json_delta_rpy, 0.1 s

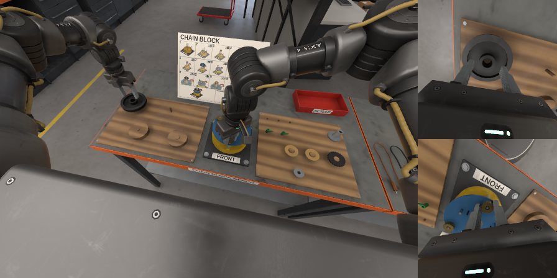R 418 -10 103, 0 0 -100, -65 76 0, 27. L 599 507 74, 0 0 -100, -3 -100 0, 58. Base. Camera 117 13 587, 51 10 -86, 19 -98 0

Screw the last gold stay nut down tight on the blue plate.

{"right": {"rotation": {"roll": 0.2, "pitch": 0.0, "yaw": -0.2}, "grip": 0.36}}
